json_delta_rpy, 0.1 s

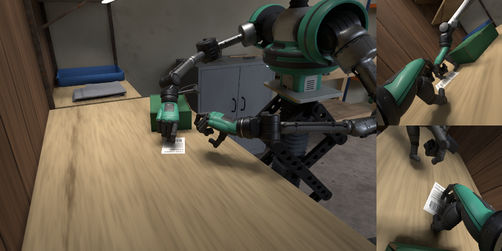R 545 141 841, 3 11 -99, 18 98 12, 30, tips 17 15 108, 17 77 108, 6 43 75, -10 40 66, -21 39 59. L 459 215 889, 52 -41 -74, -59 46 -67, 28, tips 16 -17 107, 16 -76 108, 6 -44 75, -10 -40 66, -22 -39 60. Base. Camera 641 913 1241, -17 -90 -40, -98 19 -1

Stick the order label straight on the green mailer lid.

{"right": {"position": {"x": 0.0, "y": -0.1, "z": 0.5}, "rotation": {"roll": 0.2, "pitch": -0.1, "yaw": -0.1}, "grip": 0.16, "thumb": {"thumb_x": -0.6, "thumb_y": 1.1, "thumb_z": -1.0}}}
